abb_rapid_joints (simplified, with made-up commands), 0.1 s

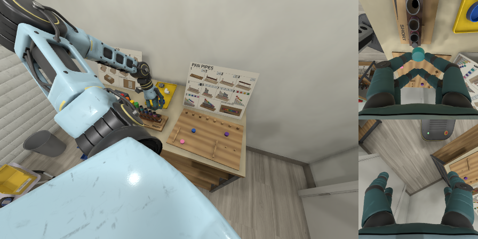R joints -12 123 35 119 128 -90 -47, 364 -262 406, 0 0 -100, 0 100 0, 112, tips 19 -66 131, 19 66 131, -19 66 131, -19 -66 131. L joints 21 122 -63 111 -47 43 7, 291 505 161, 15 -22 -96, 83 56 0, 20, tips 18 18 131, 19 -18 131, -19 -7 127, -19 7 127. Torso joints 726. Base. Head 52 53. Camera 97 60 658, 37 48 -80, 79 -61 0
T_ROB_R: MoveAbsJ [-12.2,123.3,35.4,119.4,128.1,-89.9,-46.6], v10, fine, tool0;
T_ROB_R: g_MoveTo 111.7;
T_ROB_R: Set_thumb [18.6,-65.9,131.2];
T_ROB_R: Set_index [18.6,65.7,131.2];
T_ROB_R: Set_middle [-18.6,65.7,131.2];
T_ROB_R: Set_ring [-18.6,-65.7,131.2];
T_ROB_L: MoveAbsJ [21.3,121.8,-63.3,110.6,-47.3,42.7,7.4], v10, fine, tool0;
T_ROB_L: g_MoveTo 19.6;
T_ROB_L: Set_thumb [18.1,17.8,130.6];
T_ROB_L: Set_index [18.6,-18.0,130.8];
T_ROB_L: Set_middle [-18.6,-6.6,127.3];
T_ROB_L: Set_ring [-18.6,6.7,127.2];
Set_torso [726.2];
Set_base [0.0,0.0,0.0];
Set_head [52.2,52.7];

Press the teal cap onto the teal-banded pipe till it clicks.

T_ROB_L: MoveAbsJ [27.2,124.1,-73.2,103.8,-41.7,47.6,-6.5], v400, fine, tool0;
T_ROB_L: g_MoveTo 4.8;
T_ROB_L: Set_thumb [18.2,8.5,127.6];
T_ROB_L: Set_index [18.6,-4.0,126.0];
T_ROB_L: Set_middle [-18.6,-3.1,125.9];
T_ROB_L: Set_ring [-18.6,4.1,126.2];
Set_head [52.1,52.7];
